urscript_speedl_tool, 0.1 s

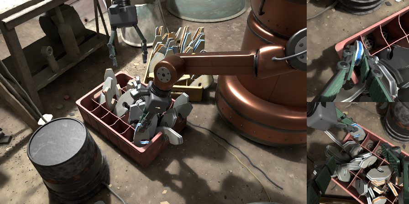R -118 490 687, 7 84 -54, -99 0 -12, 94. L -87 672 530, -40 91 -5, -10 1 99, 11. Camera 882, -5 72 69, 100 7 0

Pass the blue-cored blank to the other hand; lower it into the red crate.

speedl(in_tool([0.000, 0.000, 0.000, 0.00, 0.00, 0.00]), a=5) # right
rq_move(81) # right
speedl(in_tool([-0.015, 0.001, 0.041, 0.00, 0.00, 0.00]), a=5) # left
rq_move(255) # left
